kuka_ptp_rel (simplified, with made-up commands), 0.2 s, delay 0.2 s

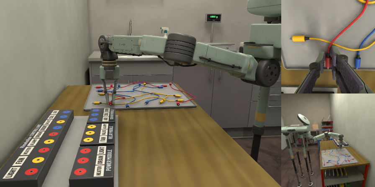R joints -21 105 95 76 75 91 35, 803 -172 39, 0 4 -100, -100 -2 0, 13. Torso joints 611. Base. Camera 768 894 357, -9 -96 -27, -100 9 0

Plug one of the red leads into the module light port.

PTP_REL {A1 0.68, A2 2.40, A3 -4.04, A4 -4.00, A5 -3.33, A6 1.21, A7 -1.07}
GRIP(12.1)
